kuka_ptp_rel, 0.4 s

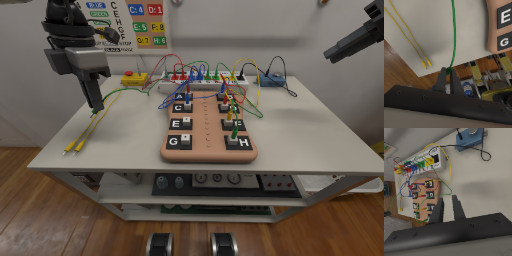R joints 123 68 -102 81 -60 82 12, 502 -362 218, 36 44 -82, 13 -90 -42, 20. L joints 123 46 -108 104 -63 102 18, 389 225 149, -15 11 -98, -60 -80 0, 11. Torso joints 231. Base. Head 0 46. Camera 121 0 345, 70 0 -72, 0 -100 0

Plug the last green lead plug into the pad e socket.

R: PTP_REL {A1 0.01, A2 -0.06, A3 0.00, A4 -0.06, A5 0.01, A6 0.03, A7 0.00}
L: PTP_REL {A1 1.77, A2 -1.33, A3 5.57, A4 3.75, A5 -0.75, A6 -11.17, A7 0.22}
L: GRIP(0.4)
